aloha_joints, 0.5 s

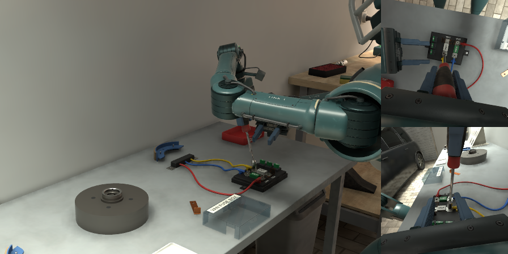R joints 62 50 -78 95 -34 53 -88, 436 -61 117, -14 95 -29, 99 15 0, 42. L joints 91 13 -78 74 -77 102 -119, 468 8 193, -23 -12 -96, 5 99 -14, 33. Torso joints 348. Base. Camera -286 1294 652, 57 -76 -31, -80 -60 2
[1.586, 0.228, -1.359, 1.294, -1.343, 1.782, -2.085, 0.30, 1.085, 0.872, -1.367, 1.665, -0.587, 0.921, -1.530, 0.38, 0.348, 0.000, 0.000, 0.000]

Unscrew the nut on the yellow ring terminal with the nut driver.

[1.601, 0.230, -1.372, 1.370, -1.360, 1.768, -1.965, 0.00, 1.087, 0.830, -1.391, 1.676, -0.605, 0.864, -1.516, 0.38, 0.347, 0.000, 0.000, 0.000]
